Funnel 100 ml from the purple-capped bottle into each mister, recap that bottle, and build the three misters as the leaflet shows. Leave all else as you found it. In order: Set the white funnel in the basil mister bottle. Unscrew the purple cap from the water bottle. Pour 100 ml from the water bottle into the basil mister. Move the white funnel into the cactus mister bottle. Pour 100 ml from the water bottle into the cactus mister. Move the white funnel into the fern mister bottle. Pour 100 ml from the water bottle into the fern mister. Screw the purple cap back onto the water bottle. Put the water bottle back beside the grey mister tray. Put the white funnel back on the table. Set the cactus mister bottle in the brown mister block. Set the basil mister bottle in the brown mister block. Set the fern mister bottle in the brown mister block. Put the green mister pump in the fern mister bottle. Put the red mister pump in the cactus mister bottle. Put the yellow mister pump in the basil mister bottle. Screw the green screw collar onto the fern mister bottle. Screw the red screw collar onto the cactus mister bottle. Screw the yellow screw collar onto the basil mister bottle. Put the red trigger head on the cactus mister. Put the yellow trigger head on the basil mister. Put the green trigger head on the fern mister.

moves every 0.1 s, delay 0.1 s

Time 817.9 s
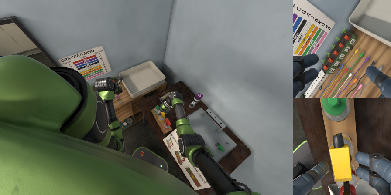C558 R534722346500600500591500541036t500473646i512526646m488526647e552642269 L439659374468562571572565476066t500542645i512459647m488459646e458657265

hold
R500493498
R500485498
R501474498500502500500
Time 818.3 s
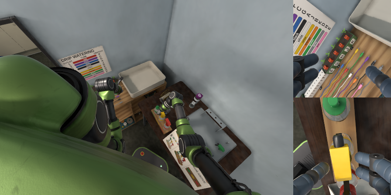C558 R534721345500600500591500541036t500473646i512526646m488526647e552642269 L439659374468562571572565476066t500542645i512459647m488459646e458657265

R504468497499506500500
R516471492496514501500
R530480486492523502500
R549496477489534502500
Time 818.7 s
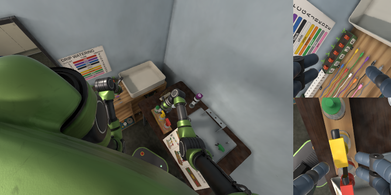C558 R537712344499600497595502530036t500473646i512526646m488526647e554645265 L439659374468562571572565476066t500542645i512459647m488459646e458657265

R565510470486542501500
R575521465486547500500
R579526462486549499500
R580528460488550497500
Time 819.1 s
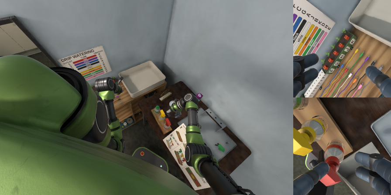C558 R559717334493598484598504482036t500473646i512526646m488526647e561649257 L439659374468562571572565476066t500542645i512459647m488459646e458657265

R581527459489550496500
R581526458491551494500
R581524457492551493500
R582522456494551492500
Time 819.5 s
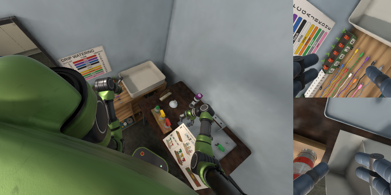C558 R581724323488597478579496438036t500473646i512526646m488526647e566651249 L439659374468562571572565476066t500542645i512459647m488459646e458657266

R582519455496551492500
R582516454498552491500
R581514452499552491500
R581511451501553491500
